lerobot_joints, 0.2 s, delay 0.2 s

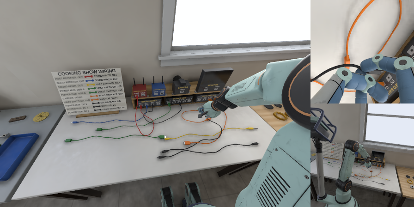R joints 24 7 120 26 22 -36, 435 -173 74, 38 -7 -92, 91 -15 39, 13, tips 0 27 99, 8 1 130, -8 2 130. Torso joints 164. Base. Head -8 45. Camera 60 199 596, 70 -10 -71, -14 -99 0
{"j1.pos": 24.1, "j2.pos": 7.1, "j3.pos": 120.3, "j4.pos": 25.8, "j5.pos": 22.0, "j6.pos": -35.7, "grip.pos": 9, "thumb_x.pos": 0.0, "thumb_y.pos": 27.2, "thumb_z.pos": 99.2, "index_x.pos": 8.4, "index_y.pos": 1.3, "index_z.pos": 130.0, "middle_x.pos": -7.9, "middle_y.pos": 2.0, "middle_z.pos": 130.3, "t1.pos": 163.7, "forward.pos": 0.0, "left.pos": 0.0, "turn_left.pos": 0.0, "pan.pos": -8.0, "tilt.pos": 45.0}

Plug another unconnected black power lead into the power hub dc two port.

{"j1.pos": 13.9, "j2.pos": 13.9, "j3.pos": 110.1, "j4.pos": 16.6, "j5.pos": 23.9, "j6.pos": -23.7, "grip.pos": 0, "thumb_x.pos": 0.0, "thumb_y.pos": 27.1, "thumb_z.pos": 99.2, "index_x.pos": -2.7, "index_y.pos": 0.1, "index_z.pos": 122.8, "middle_x.pos": 4.7, "middle_y.pos": 1.8, "middle_z.pos": 121.7, "t1.pos": 163.7, "forward.pos": 0.1, "left.pos": 0.0, "turn_left.pos": 0.0, "pan.pos": -8.0, "tilt.pos": 45.1}
